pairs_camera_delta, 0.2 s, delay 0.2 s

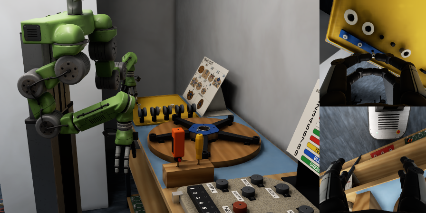R -136 227 1607, 1 95 32, 15 -31 94, 126, tips 18 -74 147, 18 74 147, -18 74 147, -18 -74 147. L -195 -42 2474, -5 97 26, 68 22 -70, 4, tips 19 11 131, 18 -10 131, -18 -7 129, -18 5 129. Base. Camera 782, -1 -95 -32

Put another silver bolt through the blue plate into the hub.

R: position x=+0 y=+0 z=+0 rotation rx=+0.1 ry=+0.0 rz=+0.1 | L: position x=+56 y=-42 z=-27 rotation rx=-0.3 ry=+3.2 rz=+0.9 grip=-4 thumb thumb_x=+0 thumb_y=-6 thumb_z=-3 index index_x=+0 index_y=+8 index_z=-4 middle middle_x=+0 middle_y=+5 middle_z=-2 ring ring_x=+0 ring_y=-6 ring_z=-3 | base forward=+0 left=+0 turn_left=+0.0
